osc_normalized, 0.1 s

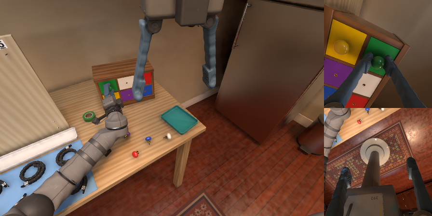R 327 -94 1255, 0 0 -100, 5 -100 0, 124. L 765 100 950, 99 13 0, -4 27 96, 24. Camera 100 -18 1430, 70 -16 -70, -22 -98 0

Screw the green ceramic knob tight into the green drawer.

[0.000, 0.000, 0.000, 0.000, 0.000, 0.000, -1.00, 0.000, 0.002, -0.005, 0.327, 0.043, 0.002, 0.71]
